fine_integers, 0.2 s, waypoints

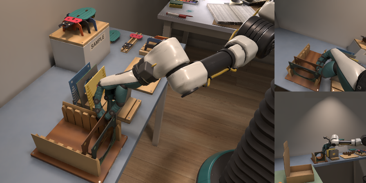R 628 -363 102, 42 9 -90, 42 -90 11, 2, tips 16 39 123, 24 57 125, 6 57 124, -10 43 56, -22 42 51. Base. Camera 847 -7 540, -51 -56 -65, -76 65 4
62809,-36270,10236,29720,7037,6979,222,1590,3940,12317,2394,5665,12512,629,5659,12420,-974,4294,5582,-2198,4153,5108,0,0,0

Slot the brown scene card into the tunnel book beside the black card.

62847,-36247,10273,29715,7039,6988,606,1588,3679,12316,2401,5800,12510,629,5788,12420,-989,4323,5634,-2133,4104,5212,0,6,3
